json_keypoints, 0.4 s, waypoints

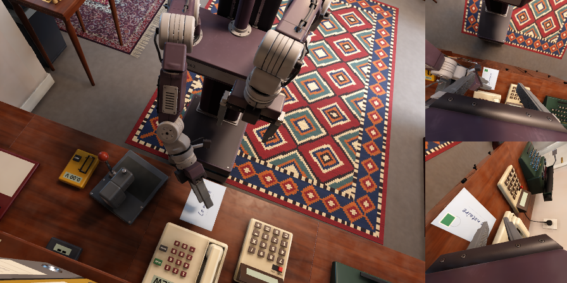R 588 104 81, 43 63 -65, 37 53 76, 41. L 452 129 348, 0 0 -100, 0 100 0, 110. Camera 822 94 948, -45 -4 -89, -33 94 13
{"right": {"points": [536.7, 29.2, 159.0, 577.2, 88.0, 57.8, 599.7, 120.6, 104.2]}, "left": {"points": [452.7, 128.8, 468.4, 452.5, 193.8, 348.4, 452.4, 63.8, 348.3]}}

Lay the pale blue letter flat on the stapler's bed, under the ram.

{"right": {"points": [537.4, 28.8, 155.1, 579.0, 88.1, 54.7, 601.2, 120.4, 101.5]}, "left": {"points": [452.1, 129.0, 468.4, 452.0, 194.0, 348.4, 451.9, 64.0, 348.4]}}
